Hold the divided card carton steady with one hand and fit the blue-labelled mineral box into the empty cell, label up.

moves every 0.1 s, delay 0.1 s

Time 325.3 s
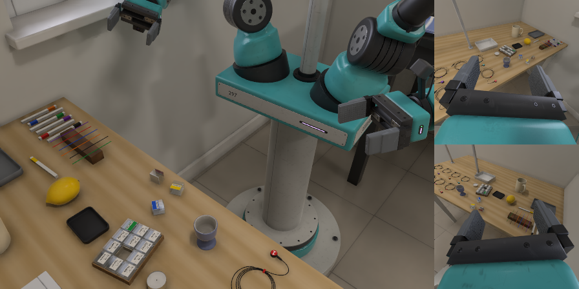C541 R443610482474517405406472521094 L557610382403513479481511598094

hold
R500502497501499499500 L498503499501500499500
R501506492501497497500 L494507497504500497500
R502512485503493494500 L487513493507499495500
R503518477505490491500 L480520490511499492500
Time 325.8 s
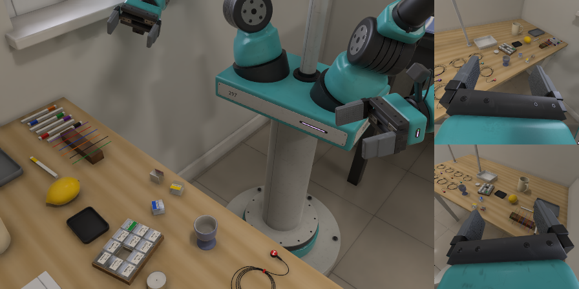C541 R443613478480520404404476515094 L554613381404519480481506598094

R505522472507489490500 L476525488513498490500
R505524471508489490500 L474526489513497489500
R506525469509489490500 L473527489512496488500
R507526468510489491460 L473526490512495488500
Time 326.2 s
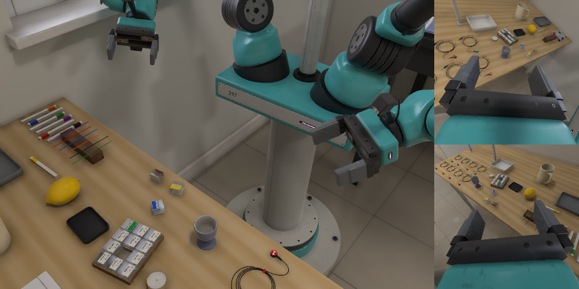C541 R445623465501533406400491496094 L542625376409538482476490597094

R507528465511490492460 L472526490512494488500
R508529463512491493460 L471525491510493488500
R509529461513492495461 L471524493509492488500
R509529460513492497500 L470523493509491488500
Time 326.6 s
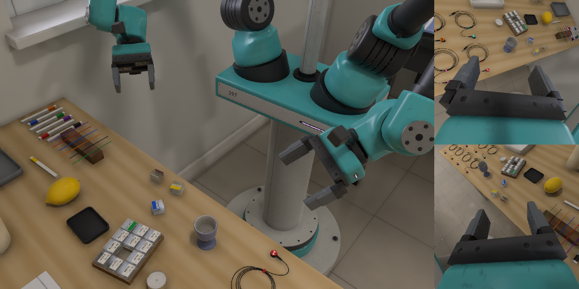C541 R448636449518548414402504481062 L529636372420557480464480591094

R509528459513494498500 L469521494508489488500
R509526458512496499500 L469519496506488488500
R510524457511497501500 L470518497505488488500
R511523456510498503500 L469517498504488489500
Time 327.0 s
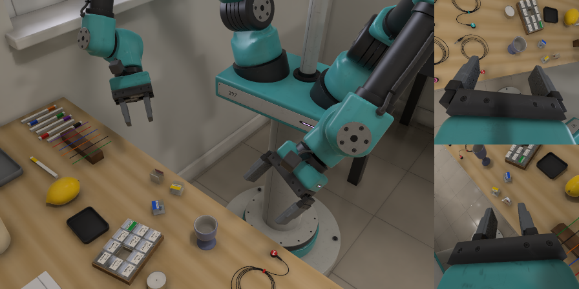C541 R452648430526563427404510474041 L515646370436572475445479581094

R512520456509499504500 L469513500502487490500
R512518455507500504500 L469511501500485490500
R514517455505501505500 L470509502499485491500
R515516456504501505500 L469507504498485492500
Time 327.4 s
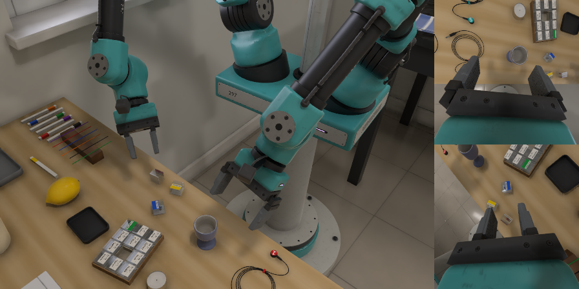C541 R457656413523571434404508474041 L503650371452580465429487569094

R516515457503501505500 L471508507497484493500
R514514463501502505500 L472508509495485495500
R512512472500502504500 L477507508495488496500
R508509483 L484506506496492498500
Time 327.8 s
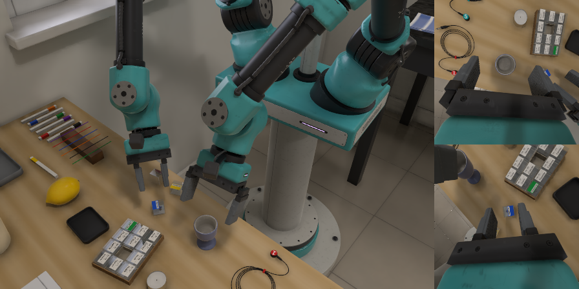C541 R464663394516575436403501477041 L490654374471582451413498549094

R504505492500500501500 L491504503497495499500
R501501497
L499500501500500500500
hold
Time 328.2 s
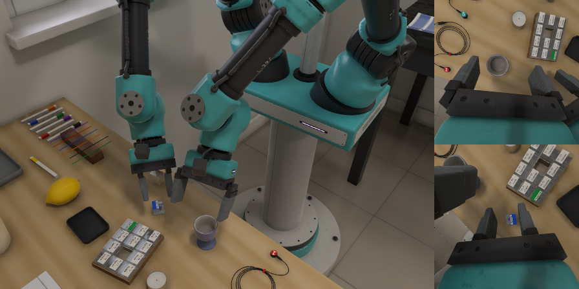C541 R465665392515576436403500476041 L488655375473581447411500545094

hold
R499503501
R499507501
R498509501
R498509502
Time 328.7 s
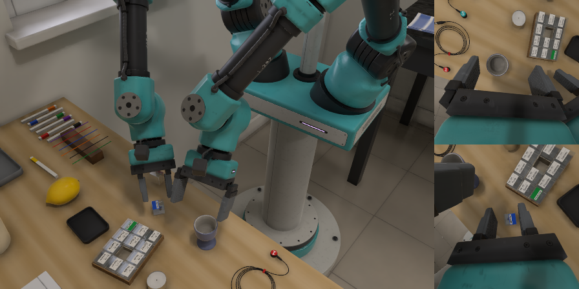C541 R464667392515576436403500477041 L488655375473581448411500545094

R498510502
R499510501
R499509501
R500509500
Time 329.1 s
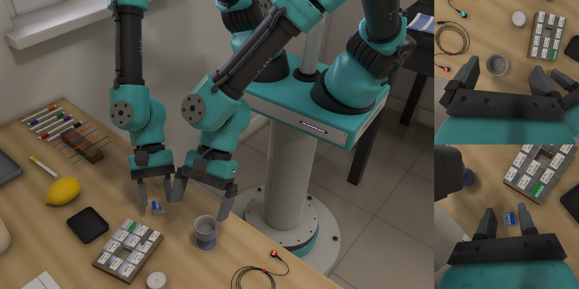C541 R464671393515575436403500477041 L488655375473581448411500545094

R500508500
hold
hold
R500499500
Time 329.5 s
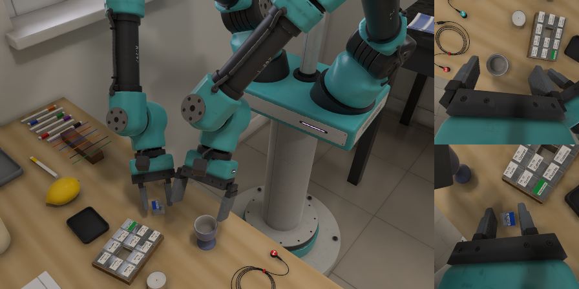C541 R464673393515575436403500477041 L488655375473581448411500545094

R500499500
R500498499500500500474
hold
hold
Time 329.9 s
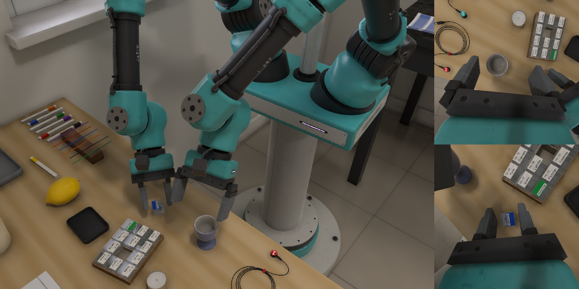C541 R464673392515575436403500476036 L488655375473581448411500545094

hold
hold
hold
R500499500
R500494500
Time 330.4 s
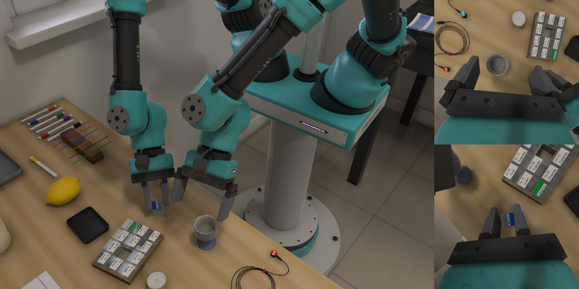C541 R464673392515575436403500477026 L488655375473581448411500545094

R500487499500499500500
R499480496500497500500
R498476492500494500500
R495481486500490499500
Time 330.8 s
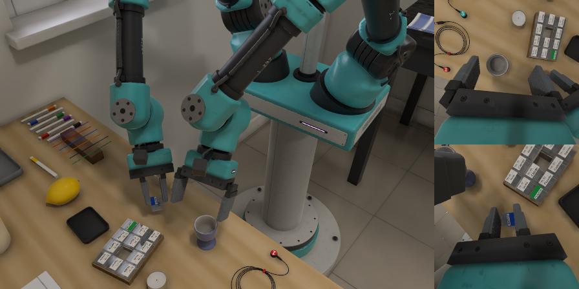C541 R463667392517575437403500474026 L488655375473581448411500545094

R494491480500485499500
R492498477500482499500
R491499477499482499500
R491500477499482498500 L496501501
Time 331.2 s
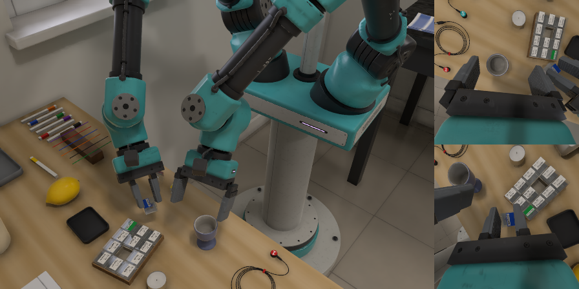C541 R460662383533575443413502451026 L488655375473581447411500545094

R492499478500482498500 L489501504
R491500478500482498500 L479502508
R491500477499482498500 L469503512
R491500478499482498500 L463503514
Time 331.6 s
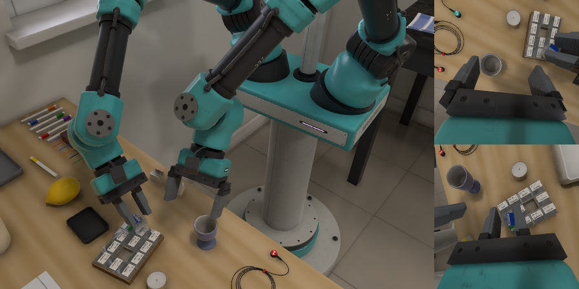C541 R456662374548574453427504432026 L483656377473581448411500545094

R491500478499482499500 L461504515
R492503481500484499500 L462509510501500501500
R494505484500487499500 L464516503
R497506490500492499500 L472523494
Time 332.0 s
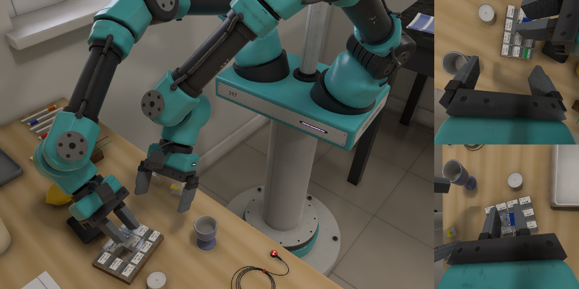C541 R452662365561572468448505415026 L466658383473581448411500545094

R499507496 L482527485
R500505499 L490523484
R500502500499500500500 L494516489
L498508494
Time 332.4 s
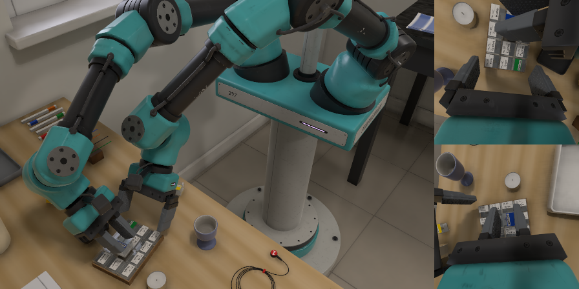C541 R451665362564572472454506411026 L456670378473581448411499545094

R500500500500500500500
hold
hold
hold
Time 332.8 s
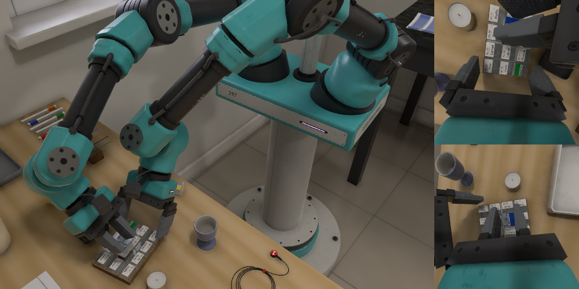C541 R451665362564572472455506411026 L456671377473581448411499545094

L500502500501500502500
L500504499502500505500
L500505498502500504500
L499504499
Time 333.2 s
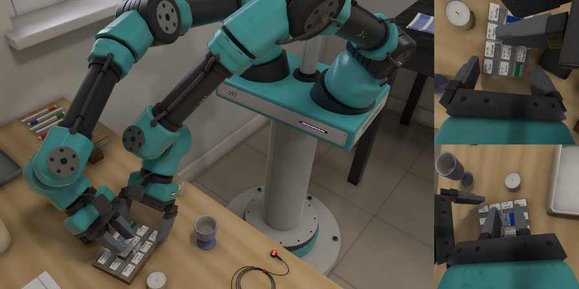C541 R451665362564572472455505411026 L456672376469581450411494545094

L498504499
L498504500
L499504500499500499500
L500504500498500498500
